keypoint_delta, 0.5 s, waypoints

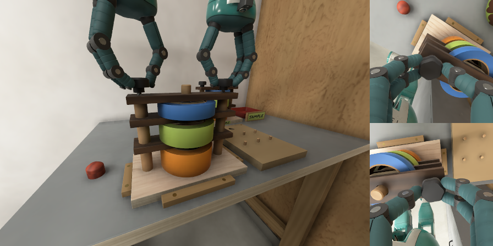R 81 -6 272, -1 100 1, 96 1 27, 24, tips 0 -21 146, 12 21 146, -12 20 146. L -77 -6 215, 3 100 1, 68 -3 73, 25, tips 0 21 145, 12 -20 146, -12 -21 146. Base. Head -25 18. Camera 1009, 0 32 95, 100 0 0

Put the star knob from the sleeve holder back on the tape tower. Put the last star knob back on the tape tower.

R501501503526500534477500463t500515494i500488496m500490497 L501502498496501458502499544t500485495i500510496m500511497 B500500500
